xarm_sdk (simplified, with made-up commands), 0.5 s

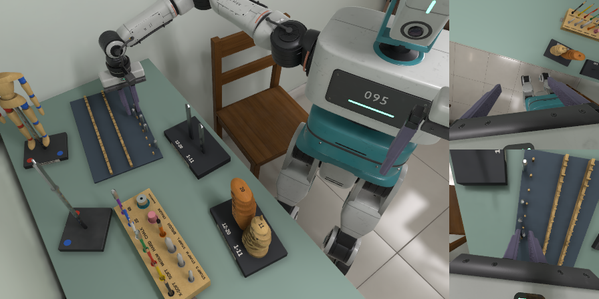R 223 -693 45, 0 0 -100, 83 -55 0, 21. L 349 128 418, 0 0 -100, 0 -100 0, 128. Base. Camera 761 -12 884, -52 -31 -80, -51 86 0
right.set_servo_cartesian([223.4, -693.2, 45.4, -179.7, 0.0, 56.5])
right.set_gripper_position(141)
left.set_servo_cartesian([349.3, 128.4, 417.5, 179.9, 0.0, 0.0])
left.set_gripper_position(850)
base.move(0.0, 0.0, 0.0)

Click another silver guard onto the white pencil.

right.set_servo_cartesian([223.5, -693.0, 28.1, -179.8, 0.0, 56.6])
left.set_servo_cartesian([349.3, 128.4, 417.5, 179.9, 0.1, 0.0])
